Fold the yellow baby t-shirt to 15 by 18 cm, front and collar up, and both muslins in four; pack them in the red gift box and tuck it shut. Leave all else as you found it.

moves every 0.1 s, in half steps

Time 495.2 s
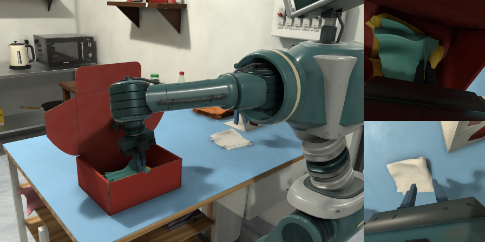C520 R570624596497600498586503551040e646559594 L474632496512599509576485563005e478551422

hold
L502500501502502501500
hold
L500500500500500500500
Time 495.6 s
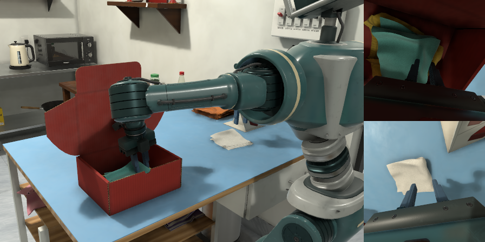C520 R570624596497600498586503551040e646559594 L475632497513599510576484563025e478551421

hold
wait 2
L506500506501500498500
L514500512
L519498515502500497500
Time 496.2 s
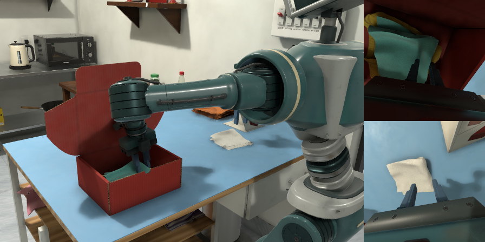C520 R570624596497600498586503551040e646559594 L476632498513599510576483563025e477551422

L521496519503500495500
L517486514
L512476508
L507470504499498502500
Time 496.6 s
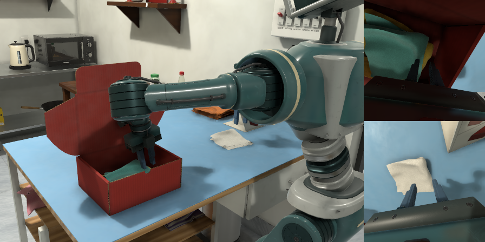C520 R570624596497600498586503551040e646559594 L479630501515598511576481563025e477551423

L502468501
L497470501499500502500
L497472498496502502500
L495470497497500505500
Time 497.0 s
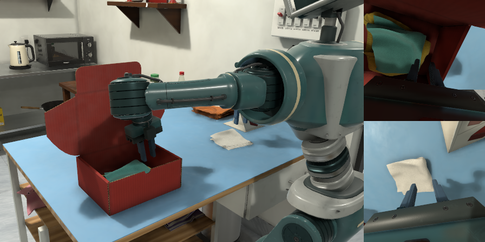C520 R570624596497600498586503551040e646559594 L479623501514599510576483563025e477549422

L492470497498500503500e499486497
L487470494498500503500e499486494
L486472493498500503500e503492492
L485472490496500502500e503494492
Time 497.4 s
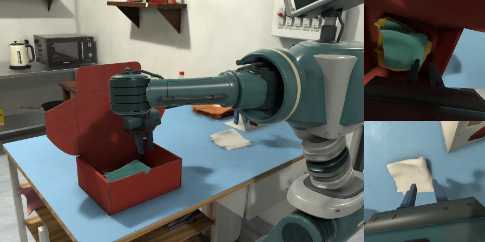C520 R570624596497600498586503551040e646559594 L477617500511599509576486563025e478547421

L483472489496500502500e503492492
L484476492498500503500e503490492
L488484492
L493492496
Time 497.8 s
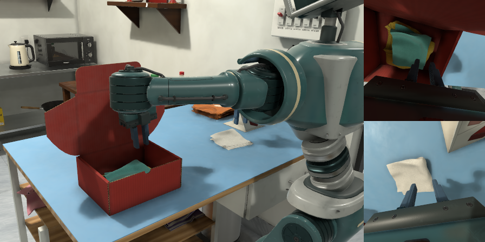C520 R570624596497600498586503551040e646559594 L474611498509599507576489564025e478545420

hold
hold
hold
R502508501 L500494500499500502500
R506520502499500502500 L503486499498500503500
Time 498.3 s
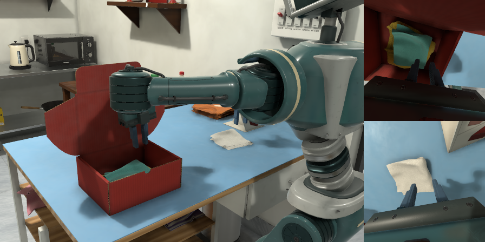C520 R570625596497600498586503551040e646559594 L473610497508599506576490564025e478545420

R508530503499498502500 L507478500497500505500
R508534503499496502500 L512472501497500505500
R507536504499496502500 L513468499497500505500
R507534504499498502500 L512468496495500504500
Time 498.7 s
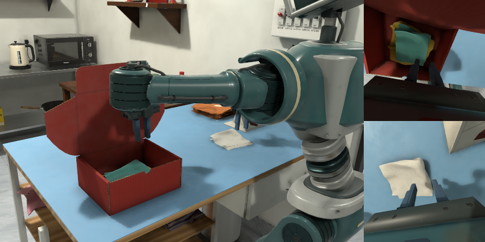C520 R572631596496600497585505553040e647562594 L475605497505600504577493564025e478544420

R503532502499498502500 L514470497495500504500
R502530501 L516470498497500505500
R502526501 L518470495497500505500
R501524498 L517470492
